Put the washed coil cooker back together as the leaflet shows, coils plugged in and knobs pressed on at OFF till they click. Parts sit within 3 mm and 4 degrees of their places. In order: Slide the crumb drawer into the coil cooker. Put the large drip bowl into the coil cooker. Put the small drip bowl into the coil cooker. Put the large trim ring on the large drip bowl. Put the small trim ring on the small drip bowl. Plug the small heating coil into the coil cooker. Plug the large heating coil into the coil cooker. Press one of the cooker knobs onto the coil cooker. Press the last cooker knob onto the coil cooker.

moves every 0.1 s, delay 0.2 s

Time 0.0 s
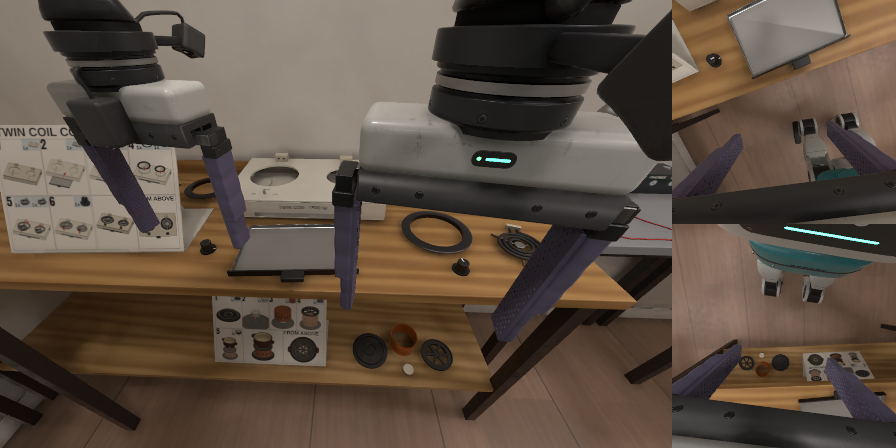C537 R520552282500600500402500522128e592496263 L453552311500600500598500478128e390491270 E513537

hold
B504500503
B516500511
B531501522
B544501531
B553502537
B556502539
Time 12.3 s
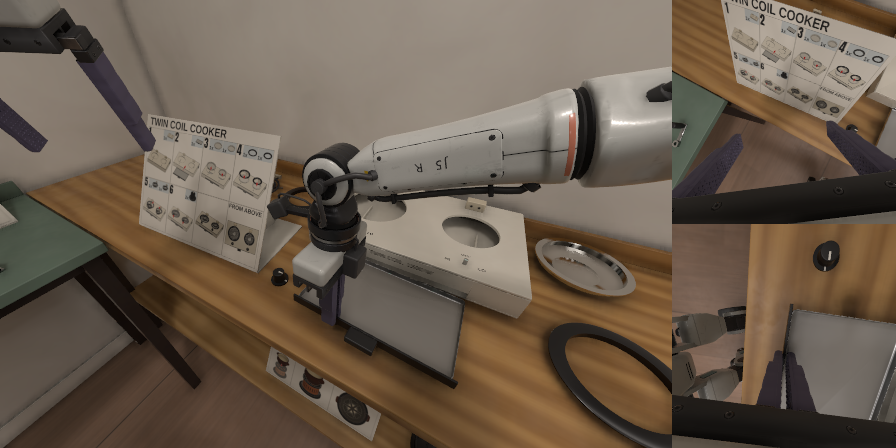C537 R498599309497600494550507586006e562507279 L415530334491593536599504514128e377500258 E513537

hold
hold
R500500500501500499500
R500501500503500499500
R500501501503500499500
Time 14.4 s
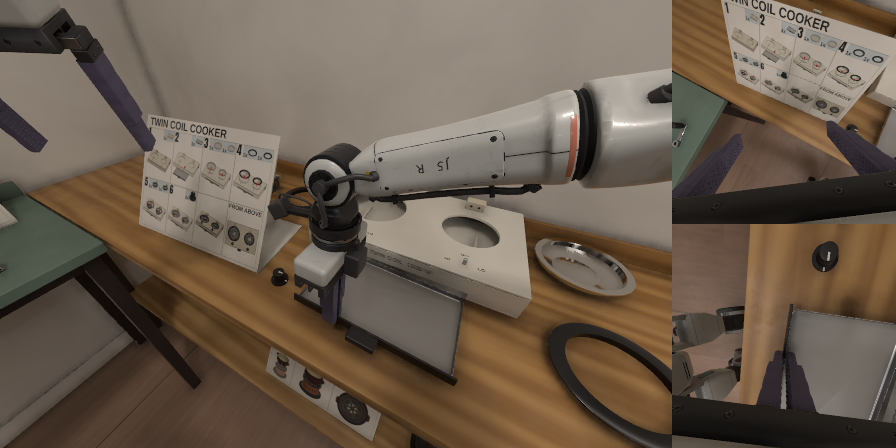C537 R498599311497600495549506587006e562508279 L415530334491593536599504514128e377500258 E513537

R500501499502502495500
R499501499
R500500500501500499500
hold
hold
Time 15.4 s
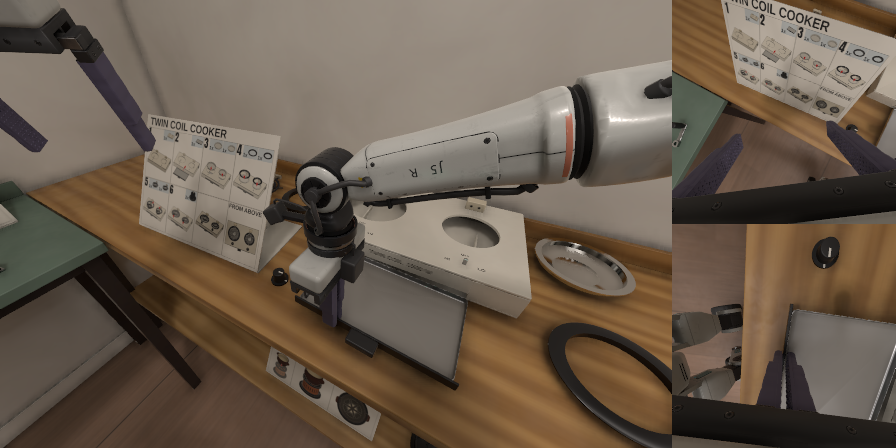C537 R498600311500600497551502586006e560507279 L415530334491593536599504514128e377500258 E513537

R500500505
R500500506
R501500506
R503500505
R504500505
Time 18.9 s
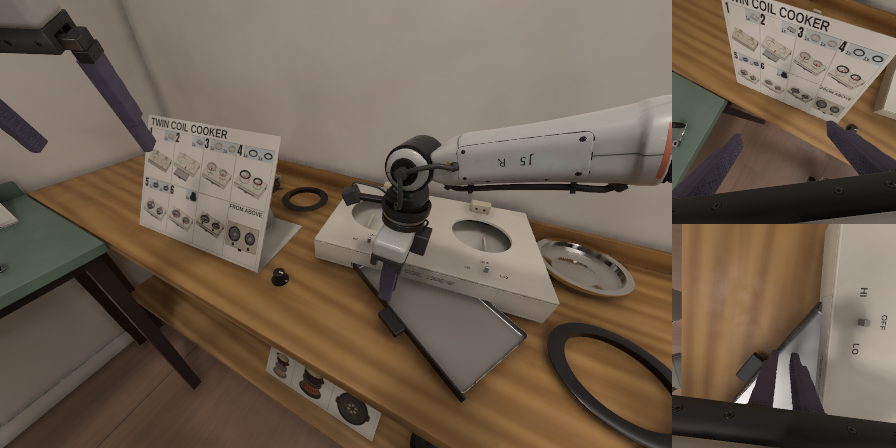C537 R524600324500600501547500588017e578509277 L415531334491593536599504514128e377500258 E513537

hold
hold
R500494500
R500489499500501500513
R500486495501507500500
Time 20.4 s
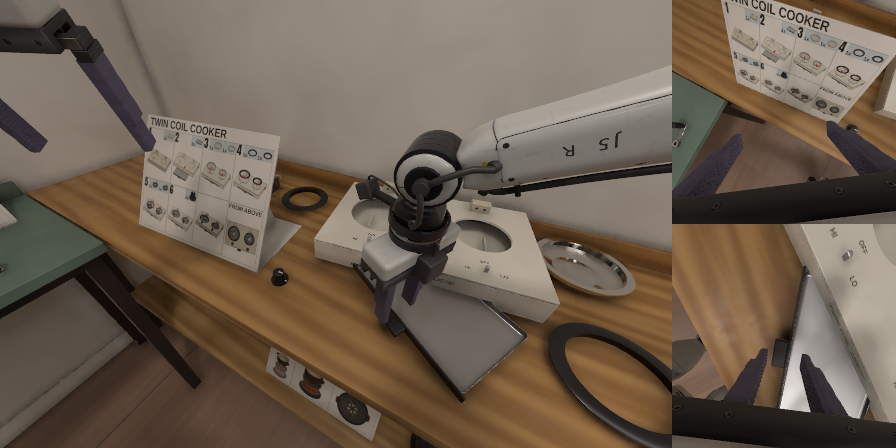C537 R525594311503600508586494551050e580494268 L415530334491593536599504514128e377500258 E513537

hold
R500502501
R500510501
R500520501
R500521500500500499500
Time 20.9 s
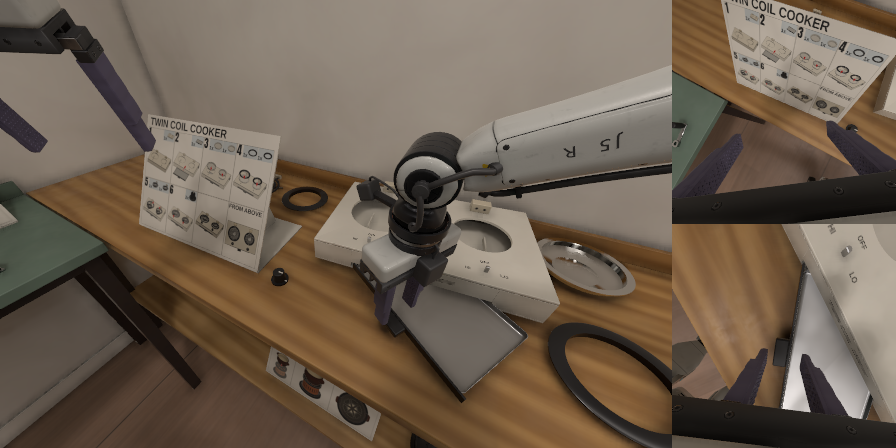C537 R525595311503600507586494550050e579495269 L415530334491593536599504514128e377500258 E513537

R500517500
R500512500
R500508500
hold
R500501500
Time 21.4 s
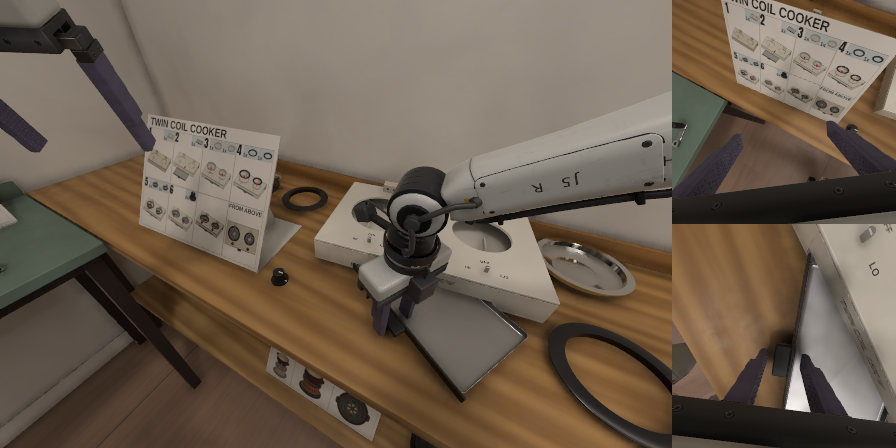C537 R525604311503600507586493550050e577498272 L415530334491593536599504514128e377500258 E513537

R500501500500500500460
R500501500500500500460
R500501500500500500460
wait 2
R500501500499500501469
hold
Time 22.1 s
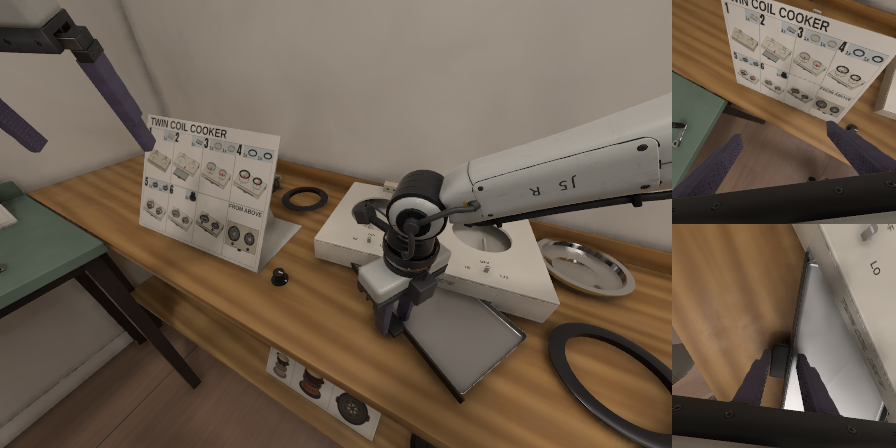C537 R525604311504600508586493550031e577498272 L415531334491593536599504514128e377500258 E513537

hold
R497499499499499501500
R493498497497499502500
R487497494497497502500
R483498491497494501500
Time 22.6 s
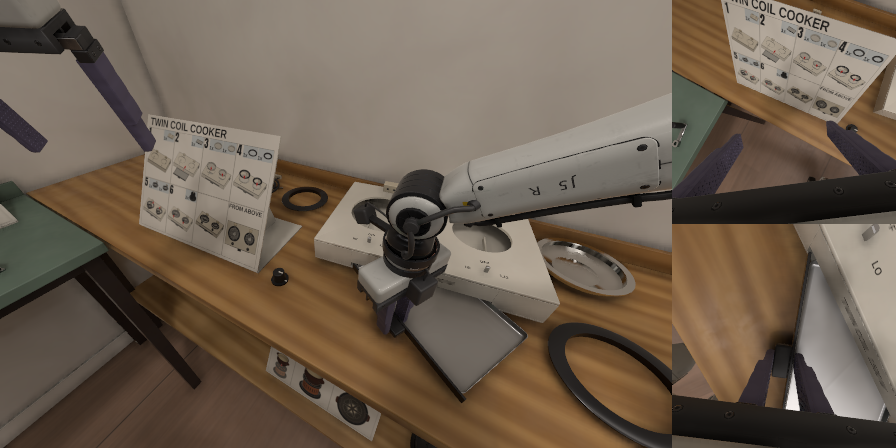C537 R524604310503600506586494551030e577499272 L415530334491593536599504514128e377500258 E513537

R482498486498491501500
R484499482498488501500
R489499480498485501500
R495499480499483501500
R501499480499483501500
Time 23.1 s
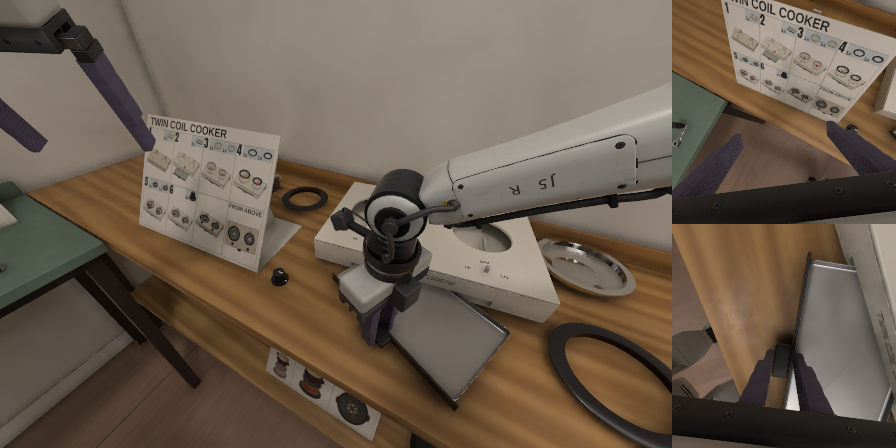C537 R516603303502600502577497564030e574499273 L415530334491593536599504514128e377500258 E513537

R504499482498484500500
R507498485497486501500
R509497488497487501500
R508497492498489501500
R506497495498492501500e508500497
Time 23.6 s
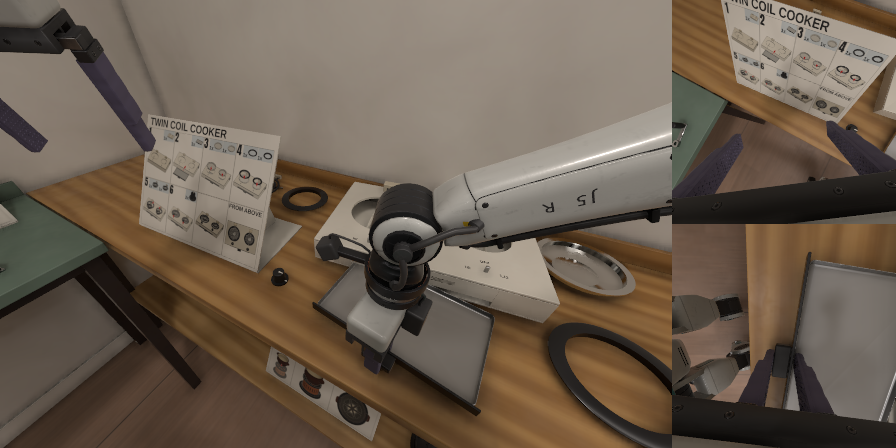C537 R518602294500600500554500584030e581499271 L415531334491593536599504514128e377500258 E513537

R503498497498496501500
R501500499499498500500
hold
R499500500
hold
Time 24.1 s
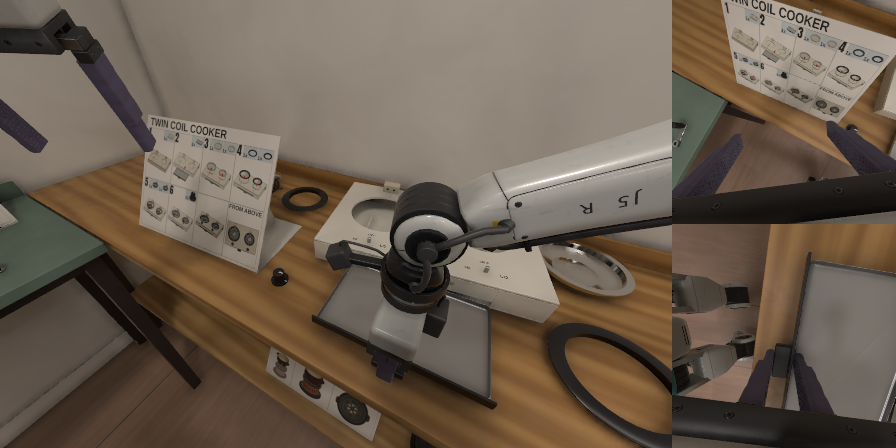C537 R520601292500600499545501589030e583499270 L415531334491593536599504514128e377500258 E513537

R500499500499498500500
R501499501499496500500
R502499502499496500500
R503500503499496500500
R503500504499496501500
R503500505499496501500
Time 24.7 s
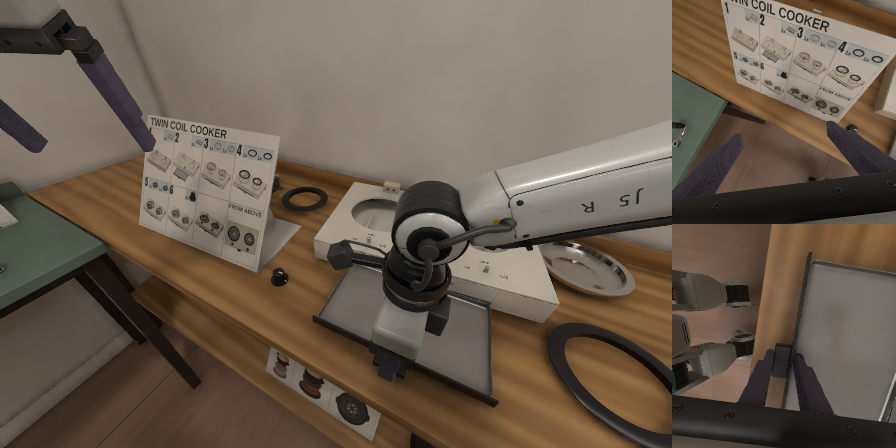C537 R521601292500600498543502590030e584500270 L415531334491593536599504514128e377500258 E513537

R502500505
R502500505
R503500505500497500500
R503500505
R501500504
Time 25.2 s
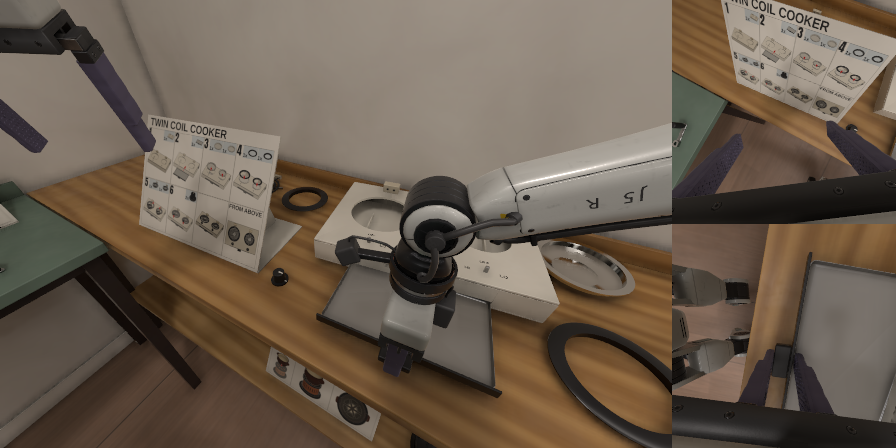C537 R523601294499600497540503591031e586501270 L415531334491593536599504514128e377500258 E513537

hold
hold
R507500513500497500500
R515500525
R518501535501497500500
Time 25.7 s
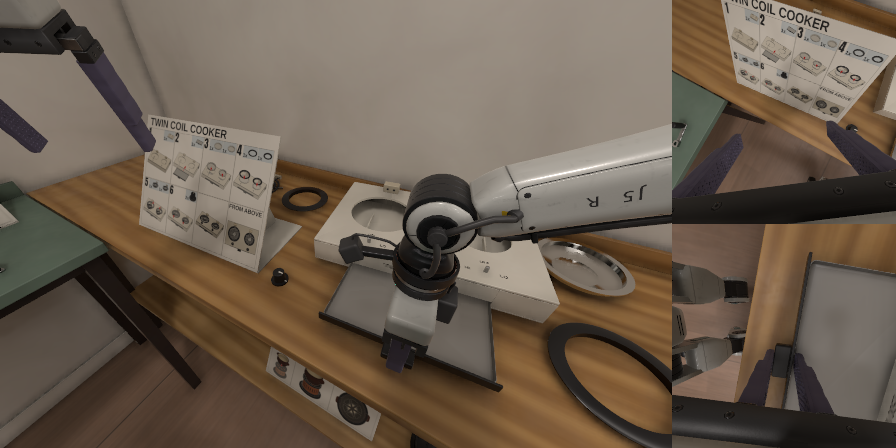C537 R524601296500600497539503592031e587502270 L415531334491593536599504514128e377500258 E513537

R518502540
R517502541
R515502538502500500500e497509506
R512502530
R508501520501500500510
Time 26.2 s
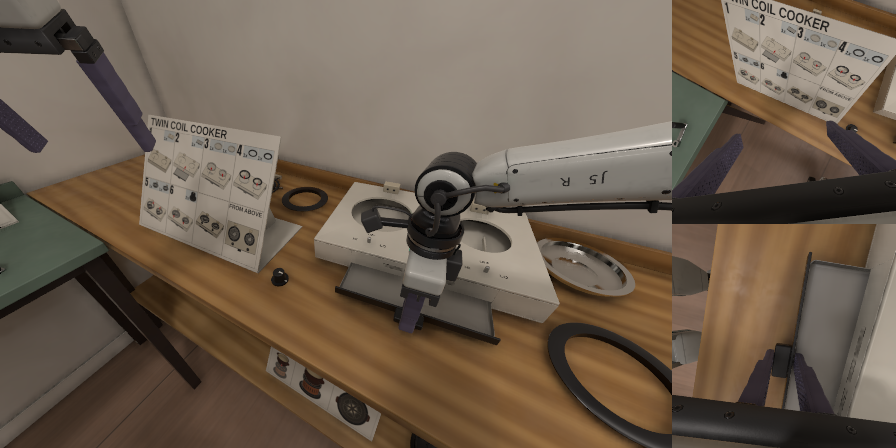C537 R534602315500600498536502593031e588508273 L415531334491593536599504514128e377500258 E513537

R503500510501500500500
hold
hold
R500500500
hold
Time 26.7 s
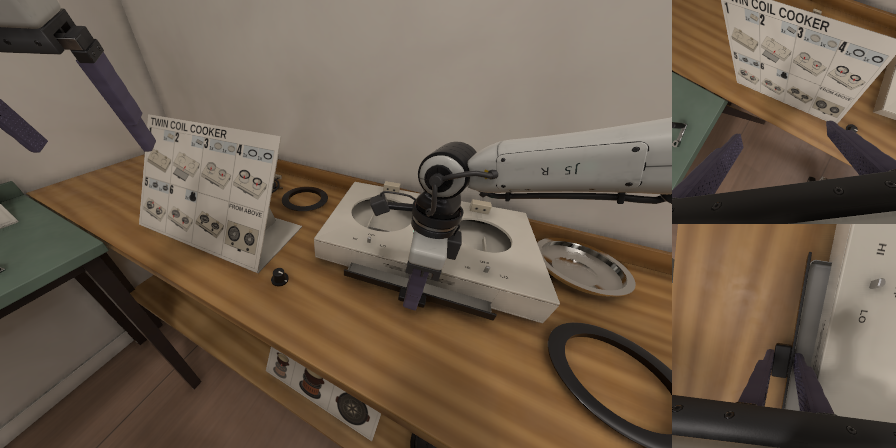C537 R536602323500600499536501593034e587510274 L415531334491593536599504514128e377500258 E513537

R500498500
R500490500
R499483498
R496486490
R493493481
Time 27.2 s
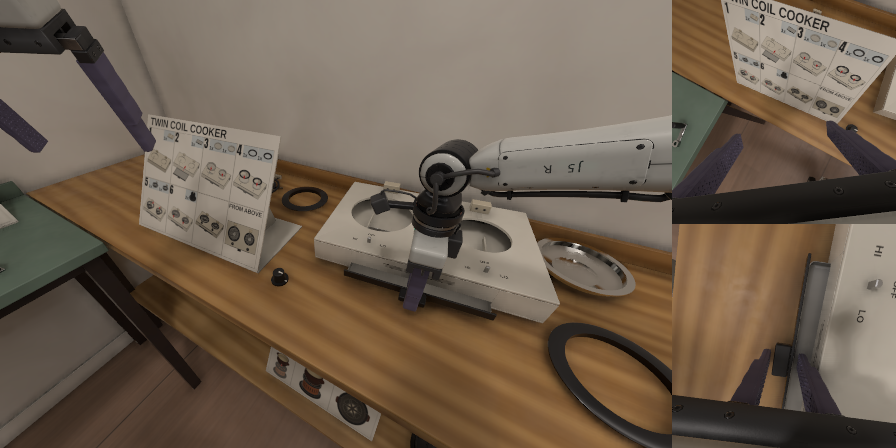C537 R536599323500600500536500593041e588508273 L415531334491593536599504514128e377500258 E513537

R490501475
R490507474
R493511482
R498513494500500500500
R503509507e497503503
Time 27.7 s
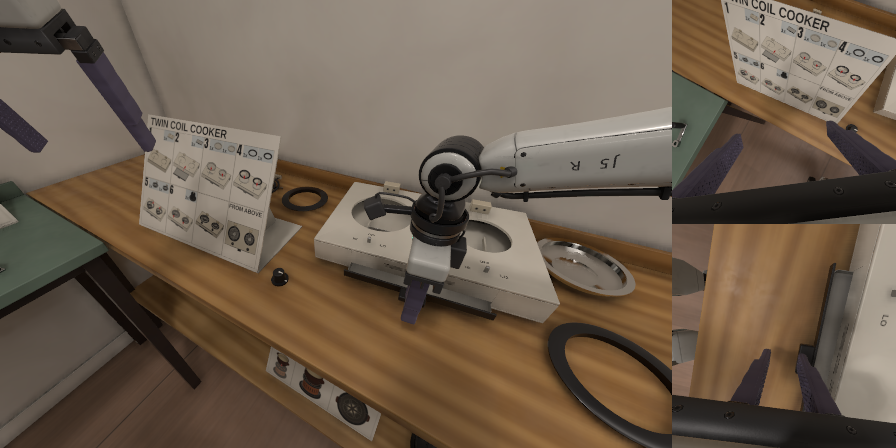C537 R532598312500600500536500593041e589505271 L415531334491593536599504514128e377500258 E513537

R506503516
R506500517
R506500513
R504500509
R502500506
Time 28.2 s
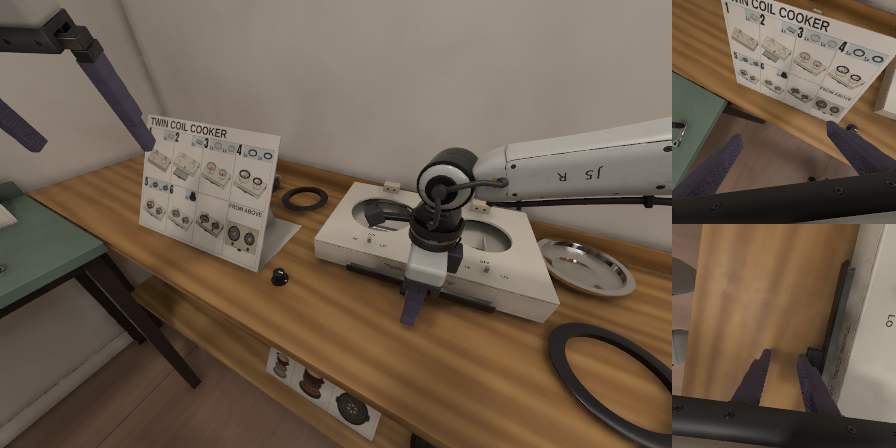C537 R534601317500600500536500593040e588507272 L415530334491593536599504514128e377500258 E513537

R501500504
hold
hold
R499493498
R498486493
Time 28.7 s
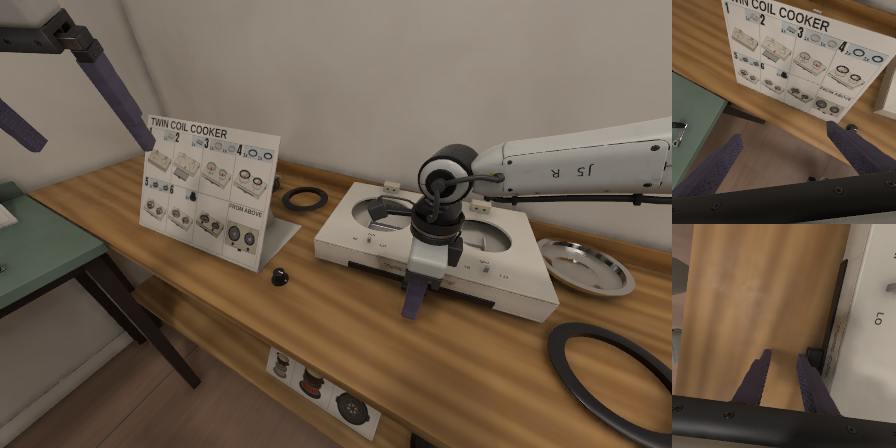C537 R535601318500600499536501593039e588508273 L415530334491593536599504514128e377500258 E513537

R504477493
R515473496500500500495
R531474498499499498500
R543478498498498496500
R548482498497498494500e517492483
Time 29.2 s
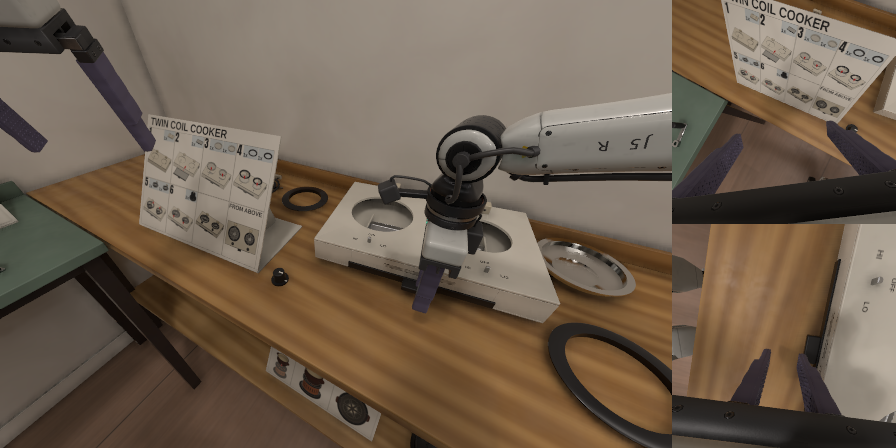C537 R542589316501600500535500594036e594503267 L415531334491593536599504514128e377500258 E513537

R550484498497497492500e513492485
R552486499497496490500e510495488
R553488500496496489500e507496491
R554490502496496488500e505497494
R554493504496495488500e503499496
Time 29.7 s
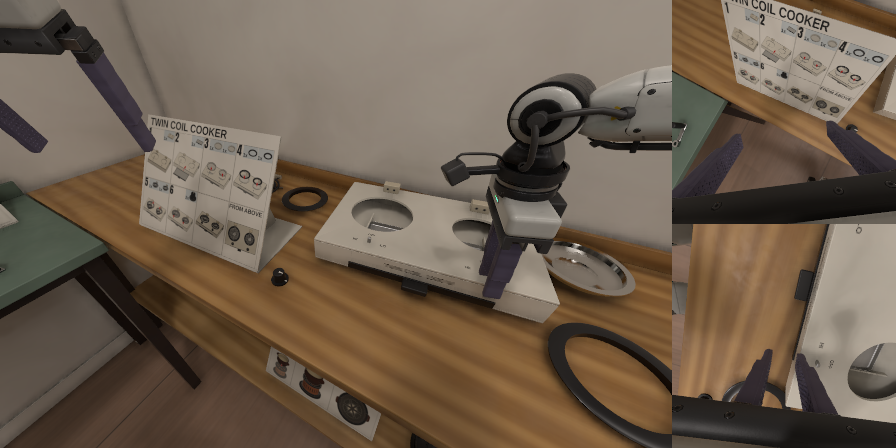C537 R569581315516599495530500596036e602500259 L415531334491593536599504514128e377500258 E513537

R554496505497495487500
R554498506497495487500e506507500
R553499508497496487500e508512502
R553502509498496488500e507511502
R553503510498496489500
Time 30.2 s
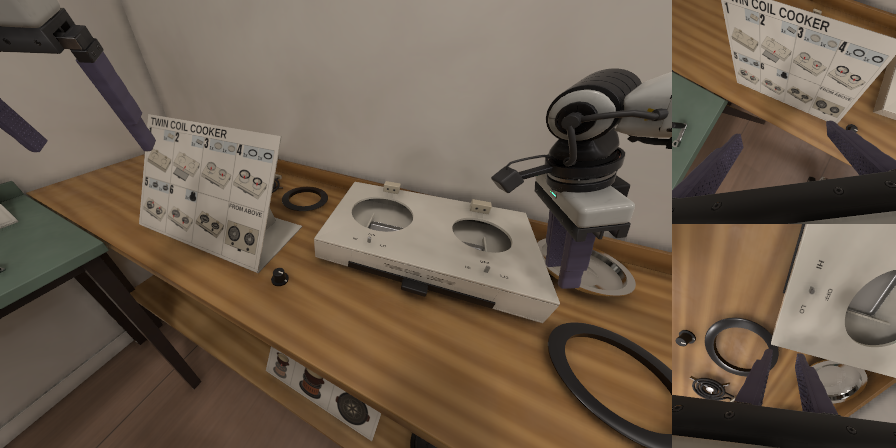C537 R599579319538592491521501598036e605503258 L415530334491593536599504514128e377500258 E513537

R552504510499496491500e510515500
R551508510499497493500e513519499
R548512509500498495500e513522500
R535513507e510518500
R521513504
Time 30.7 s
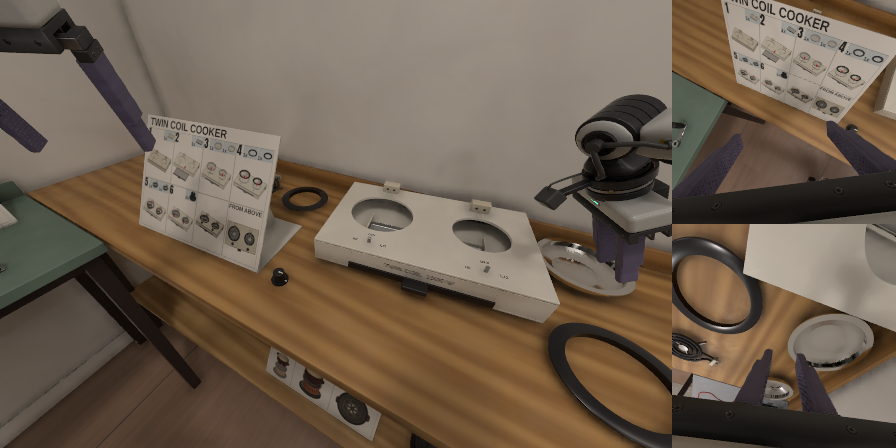C537 R627582324552585491515501599036e611511258 L415531334491593536599504514128e377500258 E513537

R509508503500500499500
hold
hold
hold
R501514499501500500500
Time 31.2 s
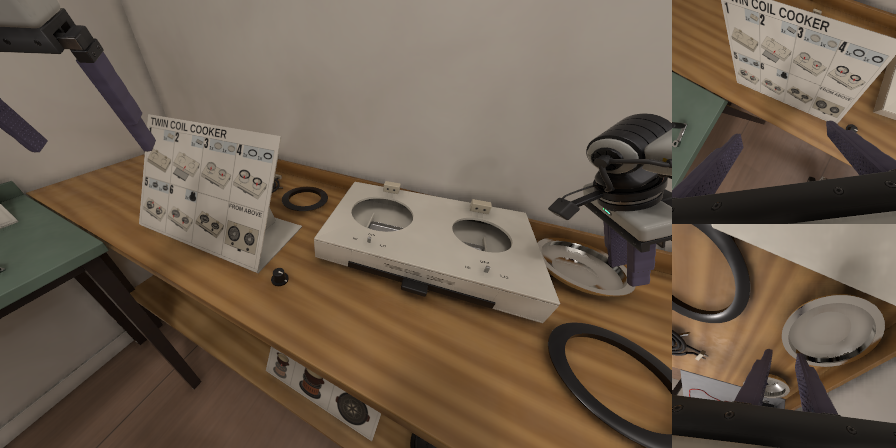C537 R633586325553584491515501599036e612514259 L415531334491593536599504514128e377500258 E513537

R501527498e507515499
R501529498501500501500e508519500
R501523499e506516500
R501516500e502509501
R500510500
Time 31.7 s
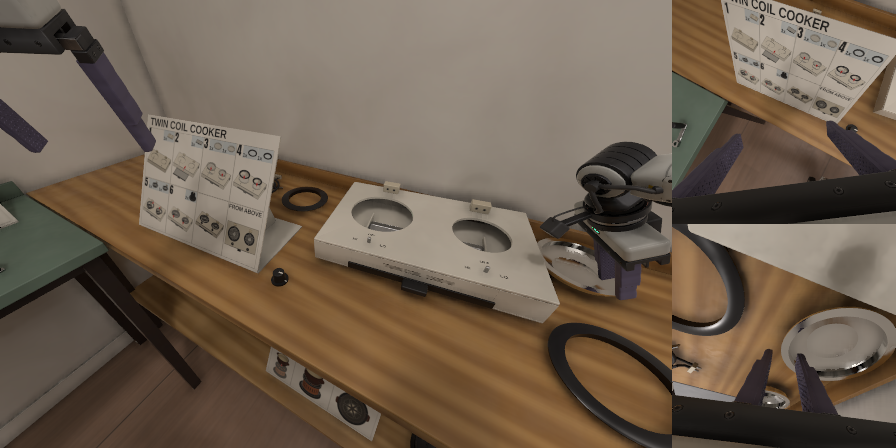C537 R633597324552585492515499599036e615521258 L415531334491593536599504514128e377500258 E513537

R499505500
hold
hold
R500500500
R500500500500500500464
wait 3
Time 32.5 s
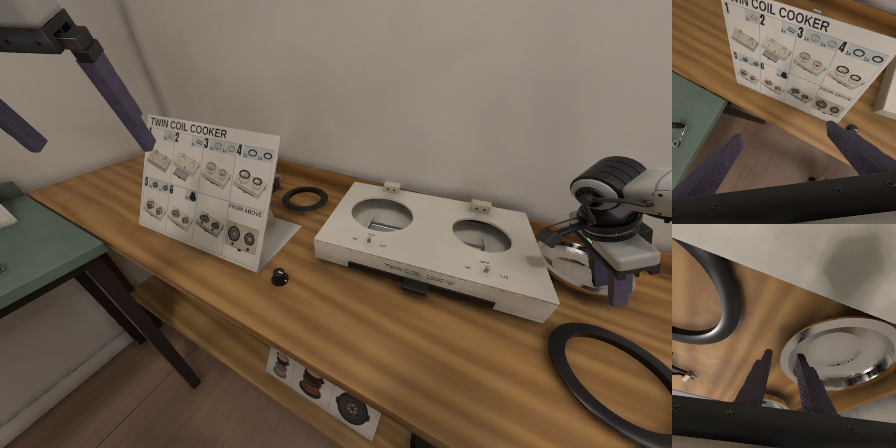C537 R633600324552585493515499599036e615522259 L415531334491593536599504514128e377500258 E513537

hold
hold
R500499500
R500492500
R500483500
R500474499
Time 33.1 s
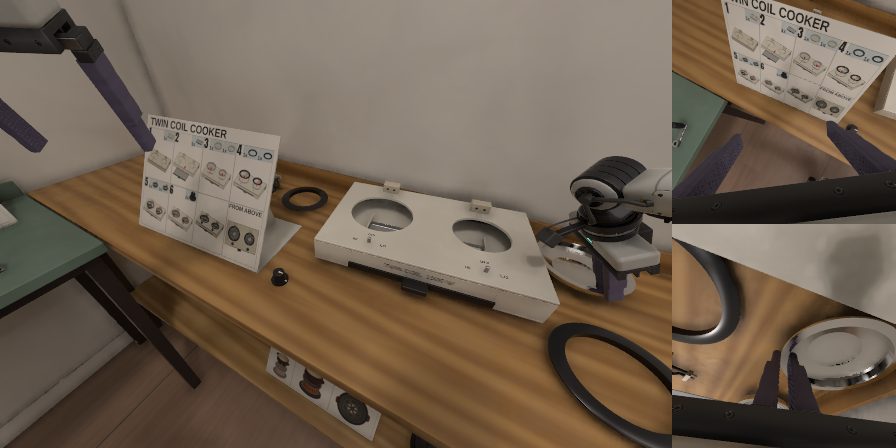C537 R633599324552585492515500599012e615522259 L415531334491593536599504514128e377500258 E513537

R499467499
R490462501
R479461505500499499500
R469467514499493499500
R463475521499487500500
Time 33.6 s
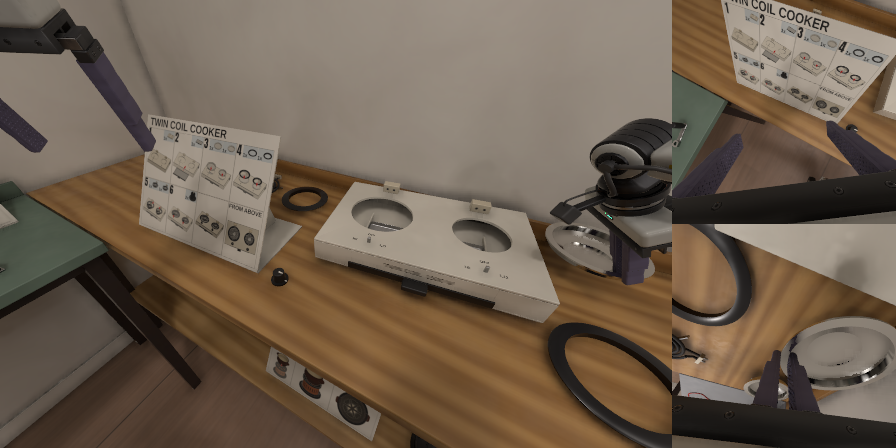C537 R630583325552585493515499599011e613514258 L415530334491593536599504514128e377500258 E513537

R460480525499481500500
R459482527499477499500
R458483528499473499500
R457484529499471500500
R457486529499470500500e487490505
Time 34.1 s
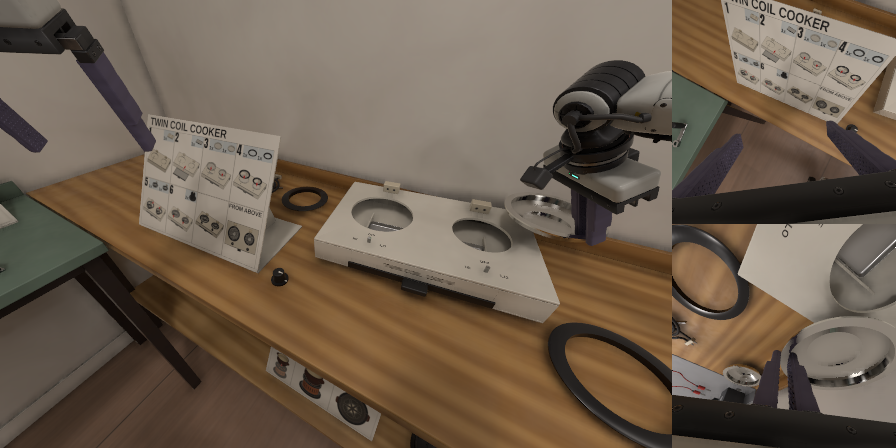C537 R609570337553584508482502598011e604509263 L415531334491593536599504514128e377500258 E513537

R456488529499469499500
R455490529499469499500
R454492529499470499500
R454495528499472499500
R453499527500474499500
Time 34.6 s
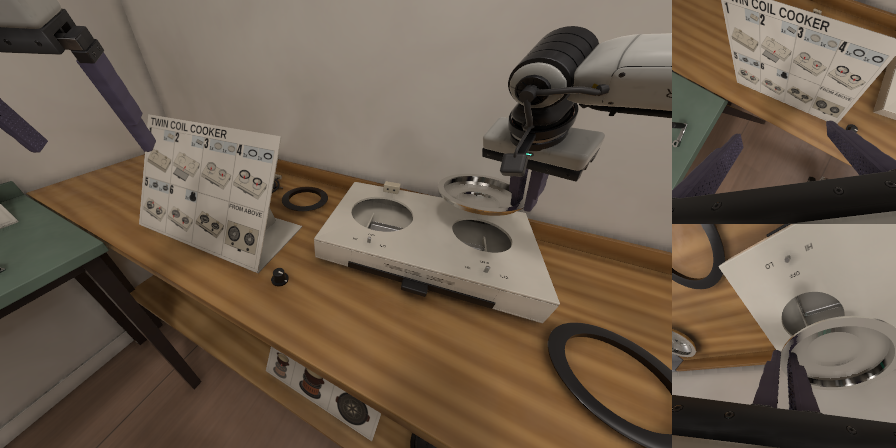C537 R585563352542585533431506572011e596506267 L415531334491593536599504514128e377500258 E513537

R453503525500477499500
R454508524500482499500
R455514522501490500500
R459519519501496500500
R471519513
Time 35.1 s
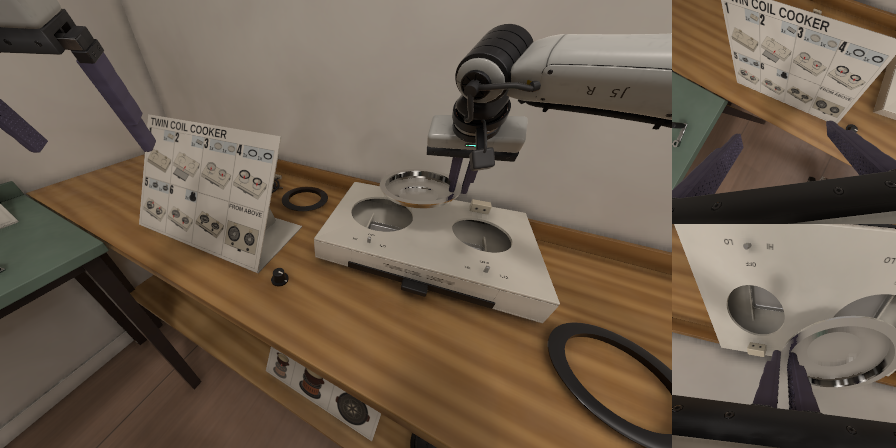C537 R559565366527585546408508537011e584510276 L415531334491593536599504514128e377500258 E513537

R485517507
R495511503
R499503501500500501500
hold
hold
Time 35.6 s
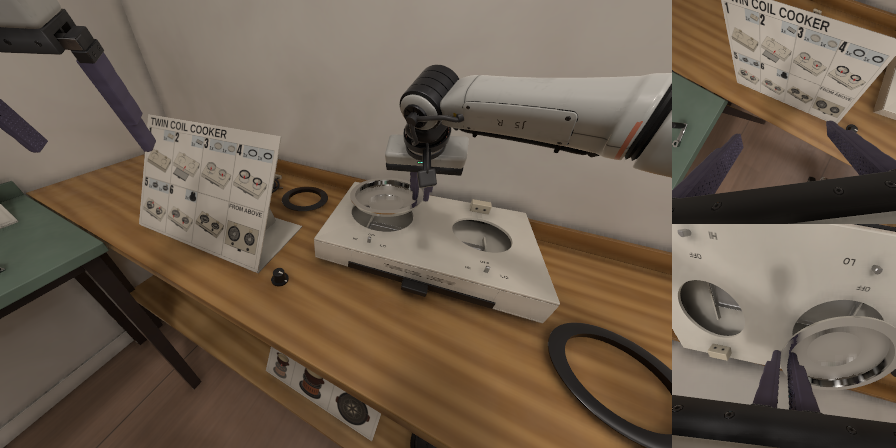C537 R548574372526584547407508536011e576514280 L415531334491593536599504514128e377500258 E513537

hold
hold
hold
R501500500
hold
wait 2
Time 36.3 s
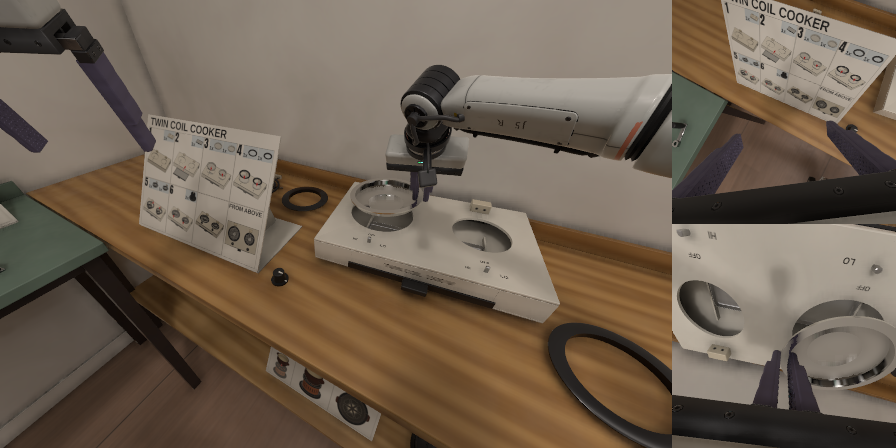C537 R548574371526584547407508536011e576514280 L415531334491593536599504514128e377500258 E513537

R500512501
R500523501500500501500
R499524501
R499517501
R499511500
R498507500
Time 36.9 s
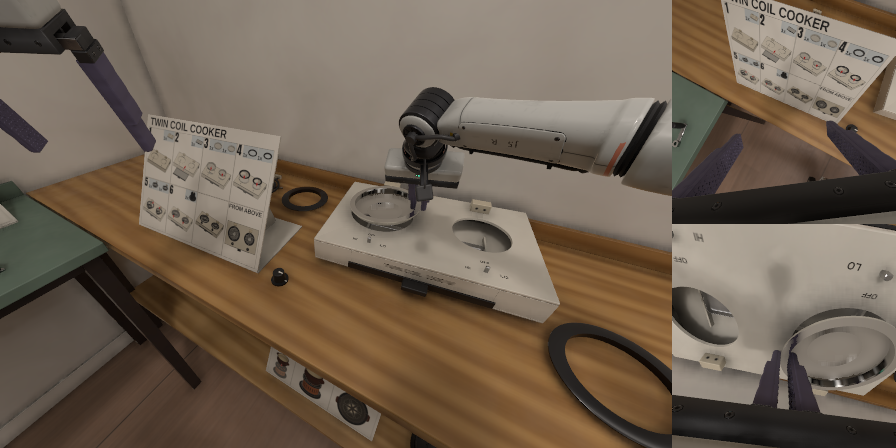C537 R548582372525585547407507536011e577518281 L415531334491593536599504514128e377500257 E513537

R496506501500500501500
R495505502501500502500
R496505501501500503500
R498505501501500504500
R500504500501500503500
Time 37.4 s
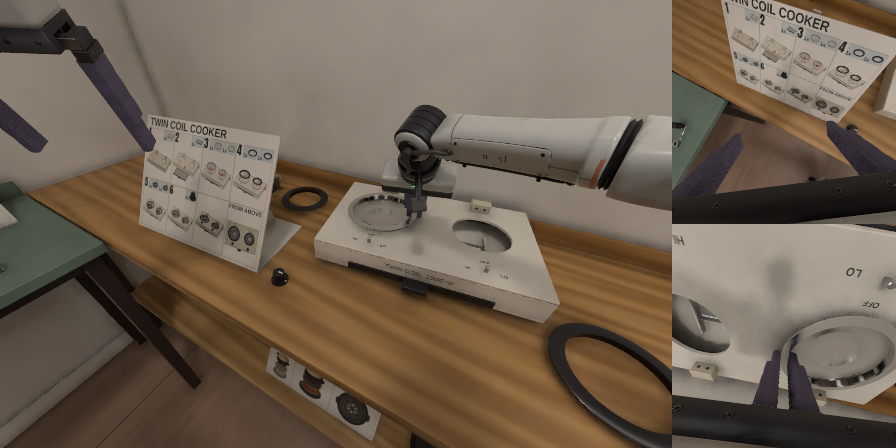C537 R547586372524585547407506536012e577520281 L415531334491593536599504514128e377500258 E513537

hold
R501500500
hold
hold
R500500500500500500514
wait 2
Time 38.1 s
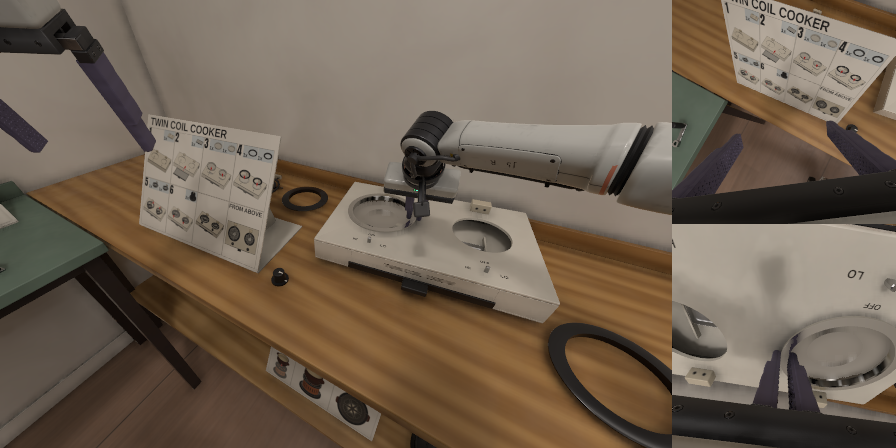C537 R547587372521585548407503536011e579521281 L415531334491593536599504514128e377500258 E513537

hold
R500494500
R500485500
R506479497
R516479491500502500500
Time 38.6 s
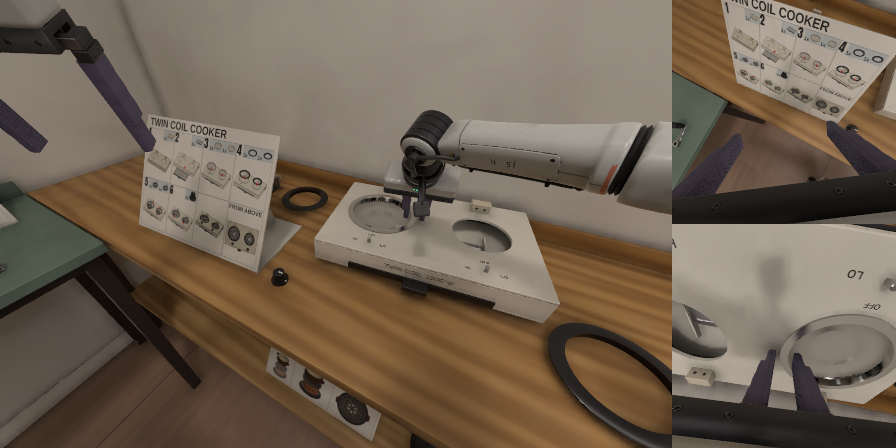C537 R547586372521585548407503536025e579519281 L415531334491593536599504514128e377500258 E513537

R528483485500505500510e521484487
R539488479500508500500
R546494475500511500500
R548498474500513501500
R548500474500515501500
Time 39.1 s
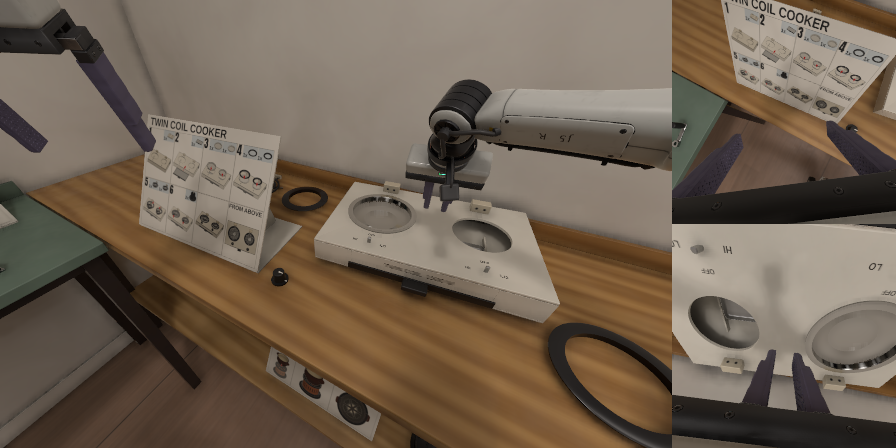C537 R562576365526585547410503544031e592512273 L415531334491593536599504514128e377500258 E513537

R548501474499516500500
R547502473499517500500
R547502473499518500500
R546502474500518500500
R544503475500518500500e515499485
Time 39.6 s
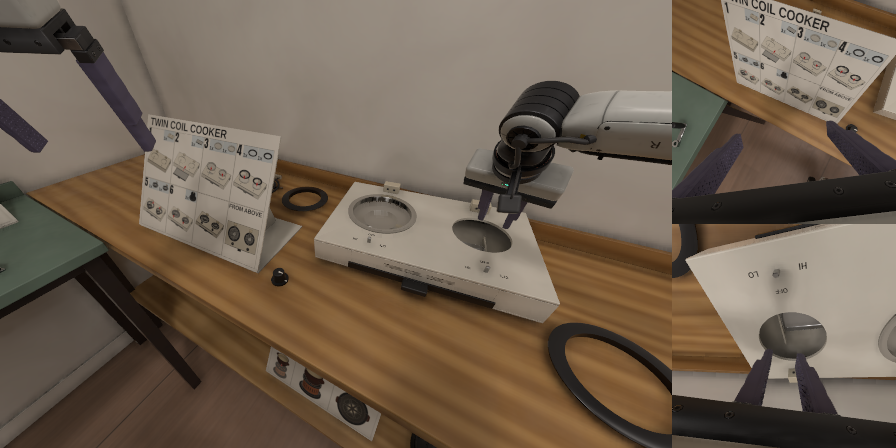C537 R588577350537585538427501569035e606511262 L415531334491593536599504514128e377500258 E513537

R543503475499518500500e513498485
R542502476499518500500
R542502476500518500500
R542502475500518499500
R541502475500518499500
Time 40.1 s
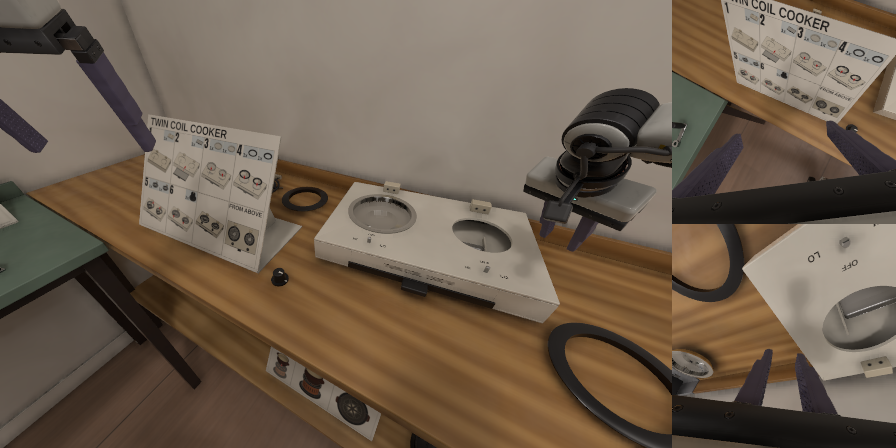C537 R612578337547585523455501589035e615512254 L415531334491593536599504514128e377500258 E513537

R541501476500518500500
R541502475500518500500
R542502474500518500500
R543502474500518500500
R544502474500518500500
